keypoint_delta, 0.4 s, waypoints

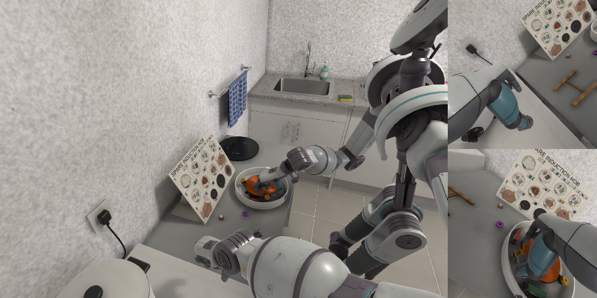R 175 851 857, -1 100 0, -95 -1 32, 17, tips 24 32 134, 26 85 135, 9 55 92. L -67 747 433, -1 100 0, 77 1 -63, 50, tips 21 -10 153, 21 -106 155, 8 -54 93. Base. Camera 1702, -2 56 83, 100 4 0

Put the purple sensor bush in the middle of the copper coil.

R498497499506500499497500502t500499500i499502500m500500500 L499500500498500503505501498t500500500i500500500m500500499 B500500500
